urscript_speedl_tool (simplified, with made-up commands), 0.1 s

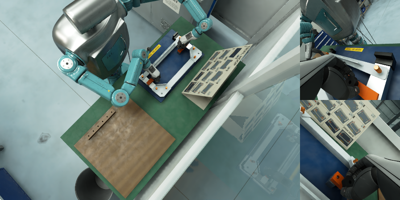R 31 1126 428, 0 100 1, 75 0 -66, 27, tips 14 26 124, 21 68 125, 4 69 125. L 236 1124 659, 0 100 0, 93 0 36, 25, tips 16 -27 124, 22 -66 125, 4 -69 125. Base. Camera 1201, 0 97 23, 100 0 0

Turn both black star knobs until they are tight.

right: speedl(in_tool([-0.003, 0.006, 0.001, 0.01, -0.02, 1.97]), a=5)
right: rq_move(222)
right: set_thumb([0.013, 0.008, -0.007])
right: set_index([0.000, 0.000, 0.000])
right: set_middle([0.000, 0.000, 0.000])
left: speedl(in_tool([-0.004, 0.008, 0.000, -0.01, 0.00, 1.93]), a=5)
left: rq_move(228)
left: set_thumb([0.000, 0.000, 0.000])
left: set_index([0.000, 0.000, 0.000])
left: set_middle([0.000, 0.000, 0.000])
set_base([0.000, 0.000, 0.00])
